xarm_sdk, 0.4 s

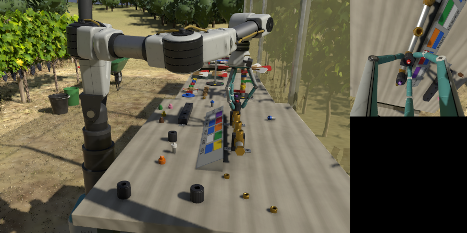R 582 -149 97, 0 0 -100, -93 36 0, 32, tips 0 -22 199, 21 10 200, -17 14 199. Base. Camera 328 -1156 387, 2 95 -31, 100 -2 0
arm.set_servo_cartesian([582.4, -148.5, 97.1, 179.9, 0.0, -110.9])
arm.set_gripper_position(156)
arm.move_thumb(0.0, -21.9, 198.9)
arm.move_index(20.7, 9.8, 200.0)
arm.move_middle(-17.3, 14.4, 199.0)
base.move(0.0, 0.0, 0.0)

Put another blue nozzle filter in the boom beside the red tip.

arm.set_servo_cartesian([581.5, -148.5, 102.6, 179.9, 0.0, -110.9])
arm.set_gripper_position(192)
arm.move_thumb(0.0, -25.8, 198.9)
arm.move_index(20.4, 12.1, 199.2)
arm.move_middle(-20.4, 12.1, 199.0)
